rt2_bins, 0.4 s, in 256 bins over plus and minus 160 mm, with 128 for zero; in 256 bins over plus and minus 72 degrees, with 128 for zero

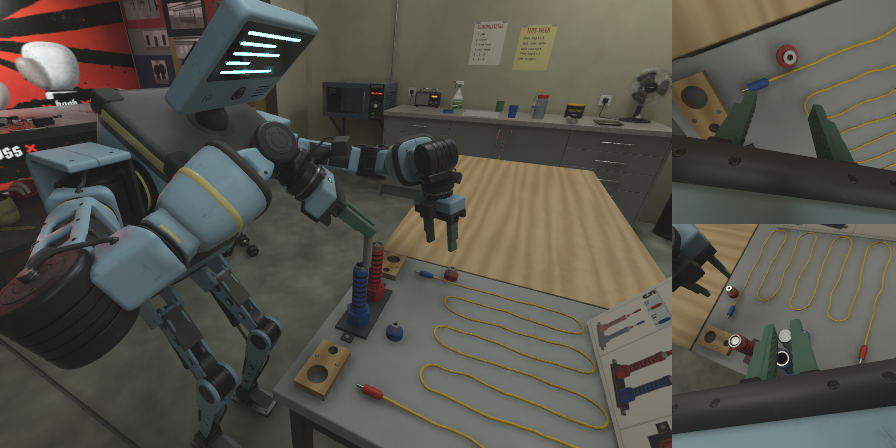R 541 -65 241, 66 39 -65, 51 -86 0, 15. L 640 177 118, 19 7 -98, 84 -52 13, 56. Base. Camera 721 -535 497, -41 80 -45, 89 46 1

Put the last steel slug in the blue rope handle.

0 128 128 128 128 128 128 255 143 145 112 124 141 154 124 128 128 128
